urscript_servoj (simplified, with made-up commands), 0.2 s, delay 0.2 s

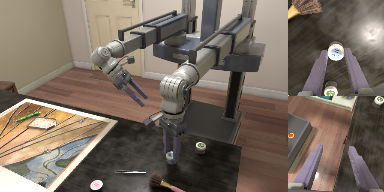R joints 5 91 117 40 -104 73, 609 -65 743, -20 64 -74, 95 30 0, 50. L joints -3 158 169 0 -90 157, 776 133 681, 0 0 -100, -43 -90 0, 33. Torso joints 429. Camera 1317 359 1227, -75 -44 -49, -49 87 -4
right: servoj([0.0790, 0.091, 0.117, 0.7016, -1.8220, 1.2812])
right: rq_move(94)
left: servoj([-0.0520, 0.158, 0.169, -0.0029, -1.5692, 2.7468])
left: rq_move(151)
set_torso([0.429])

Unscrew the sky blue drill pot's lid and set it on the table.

left: servoj([-0.0523, 0.158, 0.169, -0.0030, -1.5692, 2.7643])
left: rq_move(255)
set_torso([0.431])
